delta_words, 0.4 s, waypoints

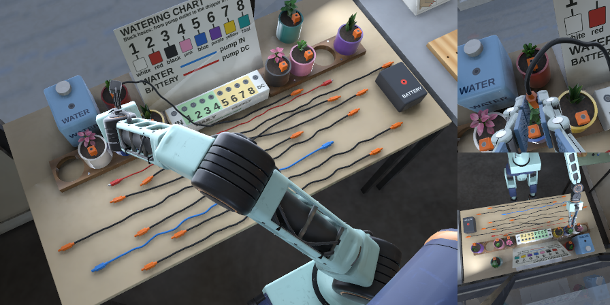R -297 968 539, -28 76 58, 90 0 43, 14. Base. Camera 1200, -1 92 40, 100 1 0

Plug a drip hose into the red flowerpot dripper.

R left 4 down 43 away 77 tipaway 4 ccw 6 tipleft 2 close 14 B500500500
